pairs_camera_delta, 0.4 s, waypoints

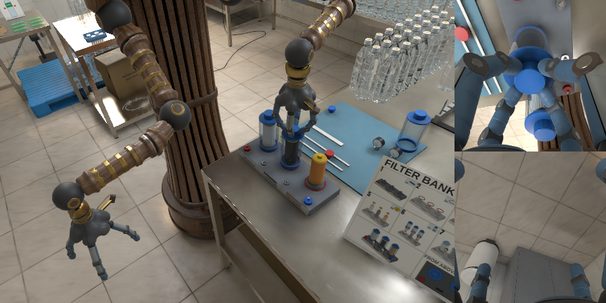R -427 329 1056, 8 72 69, 26 65 -71, 195, tips 0 -110 179, 109 0 179, 0 109 179, -109 0 179. L 235 -84 1076, 9 72 69, -38 66 -64, 37, tips 0 28 179, 28 0 179, 0 -29 179, -28 0 178. Base. Camera 924, -8 -72 -69

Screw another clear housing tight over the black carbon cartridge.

R: position x=+0 y=+0 z=+0 middle middle_x=+0 middle_y=+0 middle_z=+0 | L: position x=+0 y=+1 z=+2 rotation rx=-1.3 ry=-11.5 rz=-11.0 grip=+6 thumb thumb_x=+0 thumb_y=+3 thumb_z=+0 index index_x=+3 index_y=+0 index_z=+0 middle middle_x=+0 middle_y=-2 middle_z=+0 ring ring_x=-3 ring_y=+0 ring_z=+0 | base forward=+0 left=+0 turn_left=+0.0
